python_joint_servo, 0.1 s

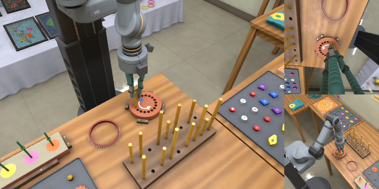R joints 48 -55 45 131 -1 3 47, 445 -80 133, 1 0 -100, -65 -76 -1, 24. Torso joints 863. Base. Camera 879 -428 752, -49 44 -75, 67 74 -1
arm.servo_j([0.834, -0.963, 0.785, 2.293, -0.019, 0.058, 0.825])
arm.gripper.move(0.024)
torso.move(0.863)
base.move(0.000, 0.000, 0.000)

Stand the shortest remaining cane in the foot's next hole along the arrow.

arm.servo_j([0.832, -0.963, 0.781, 2.294, -0.019, 0.062, 0.824])
